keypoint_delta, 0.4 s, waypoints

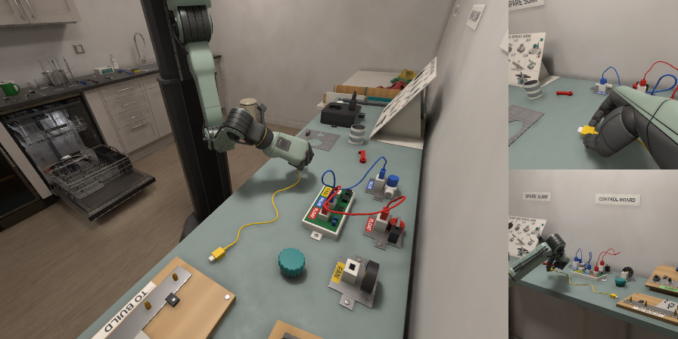R 135 409 655, 35 80 48, 85 -6 -53, 5, tips 20 39 148, 21 73 150, 8 54 75, -13 51 68. Base. Camera 459, -3 56 83, 100 6 0

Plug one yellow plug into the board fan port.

R511470498495522462489517475t500509498i502491497m500500500r500500500 B500500500
